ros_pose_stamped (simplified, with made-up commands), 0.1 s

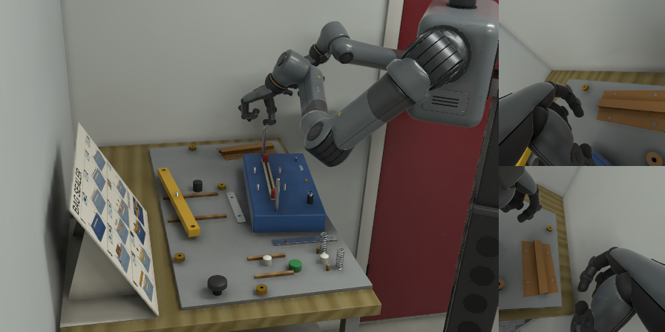R 499 -252 184, -1 0 -100, 100 0 -1, 4, tips 17 32 108, 25 61 109, 6 44 75, -13 40 66. L 560 -74 146, -2 1 -100, -100 6 2, 23, tips 17 -20 108, 27 -76 109, 6 -44 75, -13 -41 67. Base. Camera 7 1547 840, 30 -85 -44, -94 -35 3
right_pose: {position: {x: 0.4992, y: -0.2523, z: 0.1845}, orientation: {x: -0.707, y: -0.707, z: 0.001, w: 0.002}}
right_gripper: {position: 0.0035}
right_thumb: {thumb_x: 0.0173, thumb_y: 0.0321, thumb_z: 0.1078}
right_index: {index_x: 0.0252, index_y: 0.0607, index_z: 0.1086}
right_middle: {middle_x: 0.0056, middle_y: 0.0436, middle_z: 0.0746}
right_ring: {ring_x: -0.0131, ring_y: 0.0400, ring_z: 0.0663}
left_pose: {position: {x: 0.5605, y: -0.0737, z: 0.1458}, orientation: {x: 0.685, y: -0.728, z: -0.009, w: 0.002}}
left_gripper: {position: 0.0233}
left_thumb: {thumb_x: 0.0173, thumb_y: -0.0200, thumb_z: 0.1076}
left_index: {index_x: 0.0266, index_y: -0.0756, index_z: 0.1094}
left_middle: {middle_x: 0.0056, middle_y: -0.0440, middle_z: 0.0746}
left_ring: {ring_x: -0.0131, ring_y: -0.0406, ring_z: 0.0668}
base: {forward: 0.0000, left: 0.0000, turn_left: 0.000}

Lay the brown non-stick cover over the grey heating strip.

right_pose: {position: {x: 0.4989, y: -0.2523, z: 0.1846}, orientation: {x: -0.707, y: -0.708, z: 0.001, w: 0.002}}
right_gripper: {position: 0.0036}
right_thumb: {thumb_x: 0.0172, thumb_y: 0.0322, thumb_z: 0.1078}
right_middle: {middle_x: 0.0056, middle_y: 0.0437, middle_z: 0.0742}
right_ring: {ring_x: -0.0132, ring_y: 0.0406, ring_z: 0.0659}
left_pose: {position: {x: 0.5852, y: -0.1071, z: 0.1176}, orientation: {x: 0.600, y: -0.800, z: -0.005, w: 0.000}}
left_gripper: {position: 0.0198}
left_thumb: {thumb_x: 0.0173, thumb_y: -0.0226, thumb_z: 0.1078}
left_index: {index_x: 0.0260, index_y: -0.0723, index_z: 0.1092}
left_middle: {middle_x: 0.0056, middle_y: -0.0433, middle_z: 0.0748}
left_ring: {ring_x: -0.0132, ring_y: -0.0406, ring_z: 0.0666}
base: {forward: 0.0000, left: 0.0000, turn_left: -0.001}
